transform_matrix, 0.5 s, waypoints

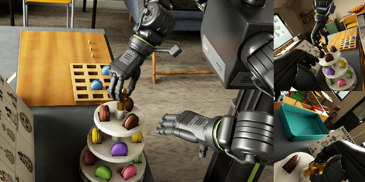R 434 189 274, -1 -1 -100, 82 57 -1, 22, tips 12 22 104, 20 56 105, 5 57 105, -9 34 48, -18 33 44. L 336 376 298, -3 -36 -93, -66 71 -25, 81, tips 13 10 103, 18 -89 104, 3 -90 105, -11 -90 102, -24 -88 86. Base. Camera 616 906 804, -24 -79 -57, -97 19 14
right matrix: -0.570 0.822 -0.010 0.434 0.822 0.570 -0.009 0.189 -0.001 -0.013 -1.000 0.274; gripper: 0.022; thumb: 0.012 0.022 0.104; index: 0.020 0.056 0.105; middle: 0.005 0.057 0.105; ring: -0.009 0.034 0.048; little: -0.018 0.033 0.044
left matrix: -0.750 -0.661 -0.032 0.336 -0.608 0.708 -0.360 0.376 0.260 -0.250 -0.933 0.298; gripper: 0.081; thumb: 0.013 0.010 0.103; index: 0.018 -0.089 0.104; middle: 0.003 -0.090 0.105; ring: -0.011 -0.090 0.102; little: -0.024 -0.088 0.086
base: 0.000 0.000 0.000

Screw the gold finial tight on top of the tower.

right matrix: 0.045 0.999 0.006 0.434 0.999 -0.045 0.000 0.189 0.000 0.006 -1.000 0.274; gripper: 0.007; thumb: 0.014 0.033 0.101; index: 0.018 0.049 0.103; middle: 0.005 0.049 0.103; ring: -0.009 0.035 0.047; little: -0.017 0.033 0.044
left matrix: -0.750 -0.661 -0.032 0.336 -0.609 0.708 -0.359 0.376 0.259 -0.250 -0.933 0.298
